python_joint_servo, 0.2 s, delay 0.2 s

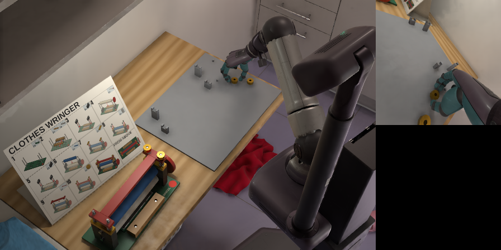R joints 22 64 -18 72 -113 -59 59, 598 -201 33, 0 0 -100, 66 75 0, 31, tips 15 24 124, 23 70 125, 7 69 126, -10 41 66, -22 39 59. Torso joints 710. Base. Camera -411 837 1534, 49 -39 -78, -62 -78 0
arm.servo_j([0.376, 1.115, -0.312, 1.264, -1.979, -1.033, 1.023])
arm.gripper.move(0.031)
arm.move_thumb(0.015, 0.024, 0.124)
arm.move_index(0.023, 0.070, 0.125)
arm.move_middle(0.007, 0.069, 0.126)
arm.move_ring(-0.010, 0.041, 0.066)
arm.move_little(-0.022, 0.039, 0.059)
torso.move(0.710)
base.move(0.000, 0.000, 0.000)

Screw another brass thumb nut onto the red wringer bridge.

arm.servo_j([0.379, 1.131, -0.308, 1.259, -1.972, -1.026, 1.012])
arm.move_thumb(0.015, 0.023, 0.124)
arm.move_little(-0.021, 0.039, 0.059)
